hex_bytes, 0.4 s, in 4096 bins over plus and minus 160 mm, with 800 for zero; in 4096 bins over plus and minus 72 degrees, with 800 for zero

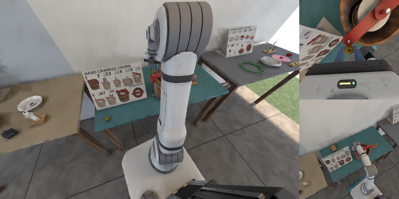R 24 407 588, 1 100 0, 94 -1 -34, 29. Base. Camera 1414, 0 77 64, 100 0 0

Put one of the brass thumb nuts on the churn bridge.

7FD804816800800800FFB800800800
